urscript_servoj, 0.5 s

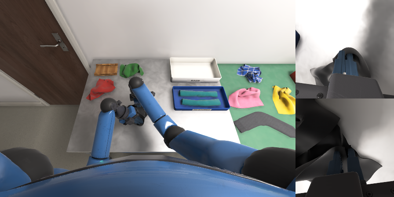R joints -33 24 76 0 -99 -64, 496 59 15, 0 0 -100, 99 13 0, 14. L joints -9 -10 121 36 -103 -139, 356 44 74, -2 -58 -82, -37 76 -53, 3. Torso joints 726. Base. Head 0 60. Camera 96 0 785, 50 0 -87, 0 -100 0
servoj([-0.5837, 0.4124, 1.3210, 0.0013, -1.7338, -1.1173]) # right
rq_move(217) # right
servoj([-0.1524, -0.1714, 2.1103, 0.6313, -1.8050, -2.4266]) # left
rq_move(248) # left
set_torso([0.726])
set_base([0.000, 0.000, 0.0000])
set_head([-0.0009, 1.0503])

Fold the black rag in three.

servoj([-0.5867, 0.4021, 1.3271, 0.0006, -1.7338, -1.1142]) # right
rq_move(238) # right
servoj([-0.1526, -0.1690, 2.1088, 0.6308, -1.8072, -2.4258]) # left
rq_move(255) # left
set_base([0.000, 0.000, 0.0001])
